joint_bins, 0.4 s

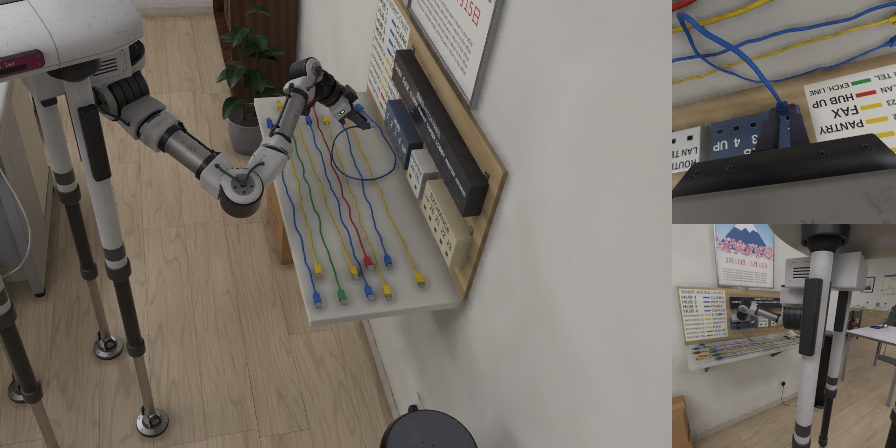R joints 74 69 -77 117 38 -86 56, 801 -196 920, 65 -28 -70, 40 92 1, 14. Torso joints 597. Base. Camera -211 -1331 1988, 47 55 -69, 81 -58 8

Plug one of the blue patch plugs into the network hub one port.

121 129 131 113 129 136 121 0 128 128 128 128
